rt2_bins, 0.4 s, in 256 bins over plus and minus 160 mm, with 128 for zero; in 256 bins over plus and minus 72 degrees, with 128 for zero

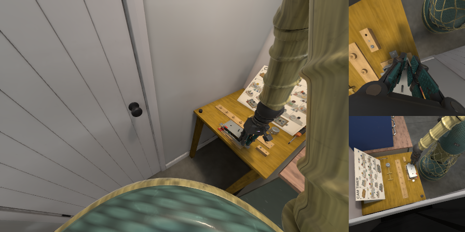R 537 -302 870, -1 -1 -100, -7 100 0, 15. Camera 130 15 1414, 69 12 -72, 17 -98 0

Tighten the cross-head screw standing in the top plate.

0 128 127 129 128 128 147 221
